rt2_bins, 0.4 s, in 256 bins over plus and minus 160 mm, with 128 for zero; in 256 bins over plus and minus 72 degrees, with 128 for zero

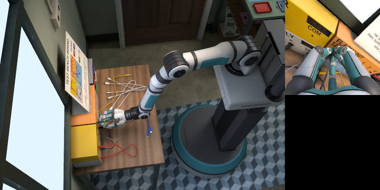R 799 102 906, 97 3 -26, -5 -95 -30, 5, tips 0 -11 146, 10 -3 146, 6 8 146, -6 9 147, -11 -4 146. Base. Camera 628 781 2360, -5 -49 -87, -99 11 0

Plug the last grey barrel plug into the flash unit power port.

0 127 128 127 128 128 128 244 128 119 132 140 124 135 136 139 136 120 140 137 115 124 136 128 128 128
